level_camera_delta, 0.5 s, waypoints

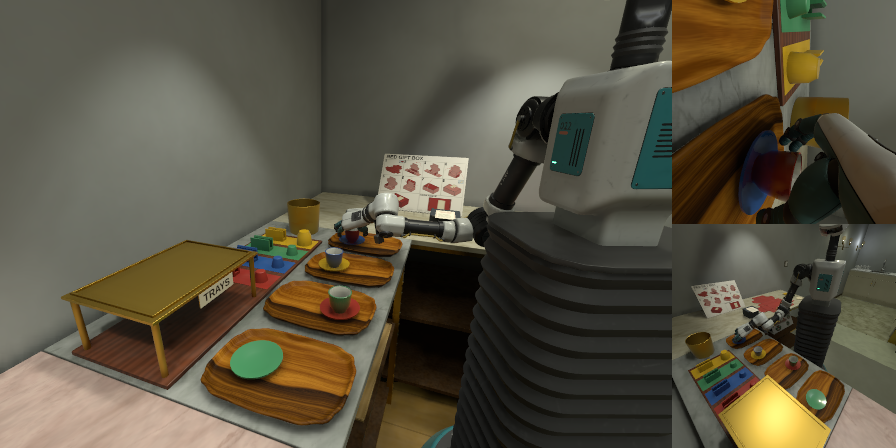R 67 403 1075, 6 68 73, -100 0 8, 76, tips 15 1 125, 24 92 126, 6 92 126, -10 41 66, -22 39 60. Base. Camera 445, 1 32 95, 100 -2 0

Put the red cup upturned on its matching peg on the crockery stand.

R500501500500500500474t500513500i500486500m500485500r500500500l500500500 B500500500
